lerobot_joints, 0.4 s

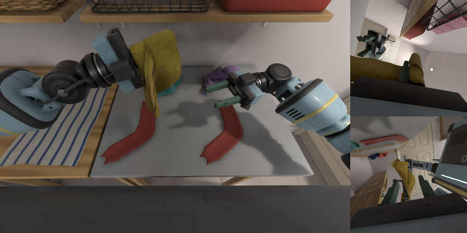R joints 76 45 -51 92 146 -74 -82, 465 -116 165, -32 95 -5, -95 -32 0, 51. L joints 91 50 -64 127 -87 3 -94, 468 20 314, 30 -94 18, 11 22 97, 3. Torso joints 395. Base. Head 0 56. Camera 190 0 467, 56 0 -83, 0 -100 0
{"right_j1.pos": 75.8, "right_j2.pos": 44.8, "right_j3.pos": -50.6, "right_j4.pos": 92.5, "right_j5.pos": 146.3, "right_j6.pos": -73.5, "right_j7.pos": -81.6, "right_grip.pos": 46, "left_j1.pos": 90.6, "left_j2.pos": 50.0, "left_j3.pos": -64.2, "left_j4.pos": 126.5, "left_j5.pos": -87.0, "left_j6.pos": 3.1, "left_j7.pos": -94.2, "left_grip.pos": 3, "t1.pos": 395.0, "forward.pos": 0.0, "left.pos": 0.0, "turn_left.pos": 0.0, "pan.pos": -0.1, "tilt.pos": 55.9}

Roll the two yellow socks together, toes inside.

{"right_j1.pos": 75.7, "right_j2.pos": 44.8, "right_j3.pos": -50.7, "right_j4.pos": 92.4, "right_j5.pos": 146.3, "right_j6.pos": -73.6, "right_j7.pos": -81.7, "right_grip.pos": 46, "left_j1.pos": 94.5, "left_j2.pos": 51.1, "left_j3.pos": -68.9, "left_j4.pos": 126.8, "left_j5.pos": -113.6, "left_j6.pos": 0.2, "left_j7.pos": -109.2, "left_grip.pos": 5, "t1.pos": 395.6, "forward.pos": 0.0, "left.pos": 0.0, "turn_left.pos": 0.0, "pan.pos": -0.2, "tilt.pos": 55.7}
